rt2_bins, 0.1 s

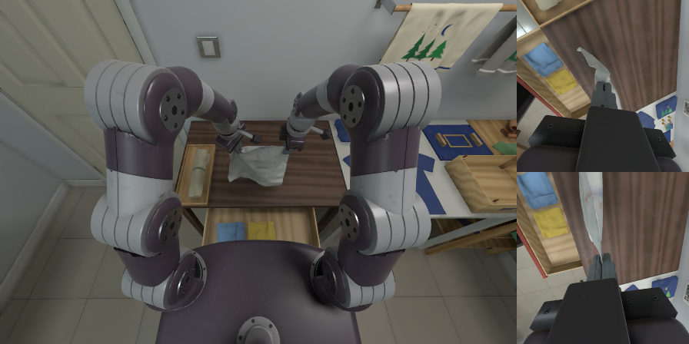R 468 -100 1066, 15 12 -98, 99 -1 15, 5. L 471 77 1068, 24 -7 -97, 80 -55 24, 2. Base. Head 0 57. Camera 12 0 1633, 54 0 -84, 0 -100 0

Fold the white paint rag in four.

0 141 126 127 126 119 127 254 141 126 128 126 123 131 255 128 128 128 128 128
